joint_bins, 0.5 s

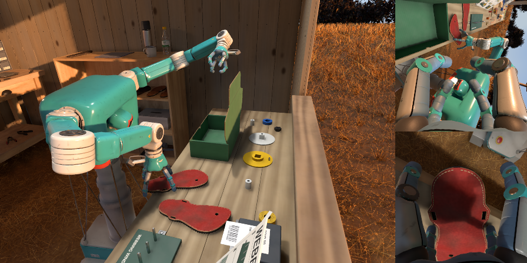R joints 89 72 -87 131 90 -74 10, 360 -242 814, 0 0 -100, 39 92 0, 126, tips 0 -73 123, 73 0 123, 0 73 123, -73 0 123. L joints 92 64 -53 57 -34 97 -21, 535 251 1132, -12 -85 -51, 65 -45 61, 40, tips 0 27 123, 27 0 123, 0 -27 123, -26 0 123. Torso joints 324. Base. Camera 660 -960 1401, -17 88 -45, 98 17 -5

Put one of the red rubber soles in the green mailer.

127 127 128 128 127 128 129 214 128 140 128 116 128 128 128 118 128 135 128 128 128 128 128 128 128 128 128 82 128 128 128 128 128 128 128 128 128 128 128 128 128 128 128 128
